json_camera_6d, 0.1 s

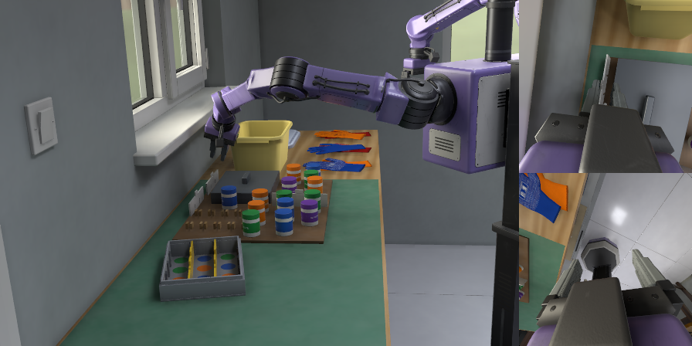R 517 -250 2086, 5 96 28, 89 -17 42, 94. L -126 -59 1975, -15 67 72, 95 29 -7, 23. Base. Camera 604, -5 -96 -28
{"right": {"position": [0.517, -0.250, 2.086], "rotation": [-0.453, -0.225, 0.863, 0.890, -0.169, 0.423], "gripper": 0.094}, "left": {"position": [-0.126, -0.059, 1.975], "rotation": [0.255, -0.679, 0.688, 0.954, 0.291, -0.067], "gripper": 0.023}, "base": [0.000, 0.000, 0.000]}

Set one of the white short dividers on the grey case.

{"right": {"position": [0.517, -0.250, 2.086], "rotation": [-0.453, -0.225, 0.863, 0.890, -0.168, 0.423], "gripper": 0.094}, "left": {"position": [-0.132, -0.037, 1.984], "rotation": [0.231, -0.583, 0.779, 0.954, 0.293, -0.064], "gripper": 0.023}, "base": [0.000, 0.000, 0.000]}
